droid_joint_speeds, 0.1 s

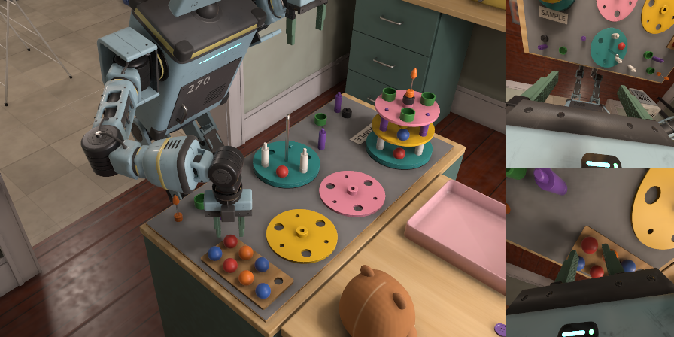R joints 109 52 -77 84 -96 96 -104, 568 -365 70, 0 0 -100, 71 70 0, 45. L joints 150 19 -77 83 121 -115 75, 426 74 396, 0 0 -100, 0 -100 0, 110. Torso joints 403. Base. Camera 1229 -957 1022, -53 55 -65, 72 69 -1

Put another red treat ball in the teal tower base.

[-0.11, 0.00, -0.03, -0.01, -0.05, -0.13, -0.01, 0.59, 0.00, 0.00, 0.00, 0.00, 0.00, 0.00, 0.00, 0.00, 0.000, 0.000, 0.000, 0.00]
